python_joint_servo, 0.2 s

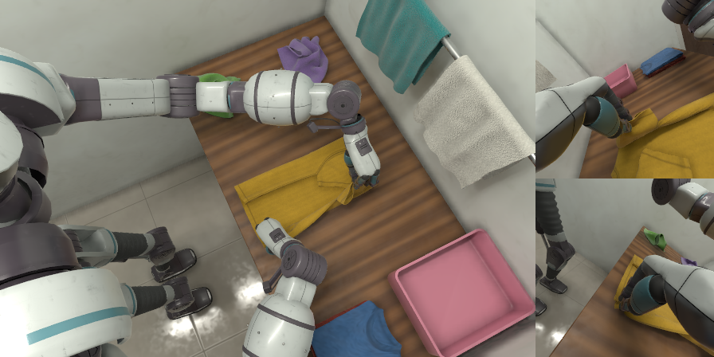R joints 22 43 -36 117 69 -70 -55, 416 -117 21, 0 2 -100, -7 100 2, 0, tips 19 48 154, 27 63 155, 6 63 155. L joints 53 15 -39 80 73 -70 -53, 710 -83 120, 2 -23 -97, -9 97 -23, 0, tips 22 -47 154, 31 -64 156, 5 -58 153. Torso joints 534. Base. Camera 328 -289 1148, 14 30 -94, 90 -43 0
right.servo_j([0.390, 0.752, -0.625, 2.035, 1.211, -1.228, -0.956])
right.gripper.move(0.000)
right.move_thumb(0.019, 0.048, 0.154)
right.move_index(0.027, 0.063, 0.155)
right.move_middle(0.006, 0.063, 0.155)
left.servo_j([0.924, 0.262, -0.685, 1.388, 1.282, -1.215, -0.929])
left.gripper.move(0.000)
left.move_thumb(0.022, -0.047, 0.154)
left.move_index(0.031, -0.064, 0.156)
left.move_middle(0.005, -0.058, 0.153)
torso.move(0.534)
base.move(0.000, 0.000, 0.000)

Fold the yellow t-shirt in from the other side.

right.servo_j([0.389, 0.750, -0.626, 2.031, 1.211, -1.225, -0.958])
right.move_thumb(0.026, 0.084, 0.139)
right.move_index(0.028, 0.039, 0.144)
right.move_middle(0.007, 0.053, 0.149)
left.move_thumb(0.026, -0.082, 0.138)
left.move_index(0.028, -0.040, 0.144)
left.move_middle(0.007, -0.050, 0.148)
